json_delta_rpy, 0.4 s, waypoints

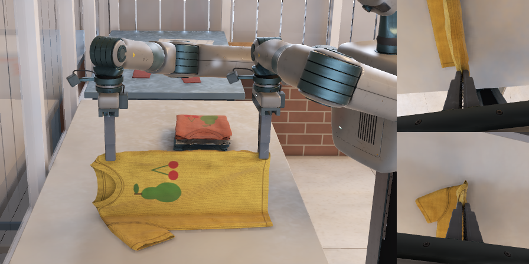R 762 -162 168, 1 2 -100, -36 -93 -2, 4. L 405 -25 166, 1 2 -100, -36 -93 -2, 4. Base. Camera 1246 1284 792, -42 -84 -35, -90 44 2

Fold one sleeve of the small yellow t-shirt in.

{"right": {"position": {"x": -9.3, "y": -24.8, "z": -22.9}, "rotation": {"roll": 2.9, "pitch": -0.7, "yaw": 0.0}, "grip": 0.02}, "left": {"position": {"x": -8.8, "y": -25.2, "z": -22.1}, "rotation": {"roll": 2.6, "pitch": -0.8, "yaw": -0.1}}}
